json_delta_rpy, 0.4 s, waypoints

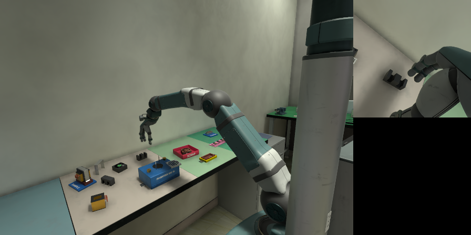R 727 135 133, -8 5 -100, 99 9 -7, 67, tips 15 6 124, 23 88 126, 6 88 126. Camera -162 460 469, 84 -50 -22, -52 -85 -5

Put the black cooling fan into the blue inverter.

{"arm": {"position": {"x": 16.2, "y": 110.2, "z": -22.4}, "rotation": {"roll": -1.4, "pitch": -0.3, "yaw": 11.1}, "grip": 0.69, "thumb": {"thumb_x": -0.3, "thumb_y": -0.3, "thumb_z": 0.0}, "index": {"index_x": 0.0, "index_y": -0.9, "index_z": 0.0}, "middle": {"middle_x": 0.0, "middle_y": 0.3, "middle_z": 0.1}}}
